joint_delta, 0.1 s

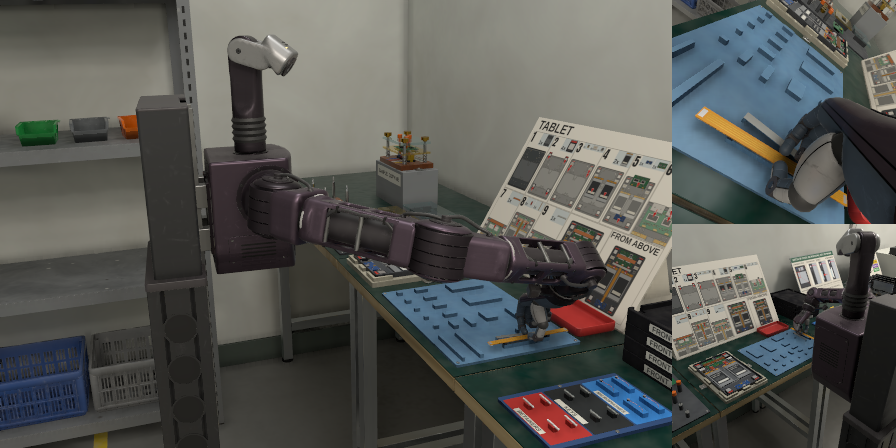R joints 83 51 -97 61 130 -79 -87, 510 -275 11, -11 0 -99, 0 100 0, 2, tips 14 28 91, 15 48 92, 5 36 62, -8 34 55, -18 33 50. Torso joints 547. Base. Camera -90 -1266 565, 23 93 -28, 97 -24 -2

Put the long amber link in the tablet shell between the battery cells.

R500500500499500500500499t501500499i501498499m500500500r500500499l500500500 B500500500
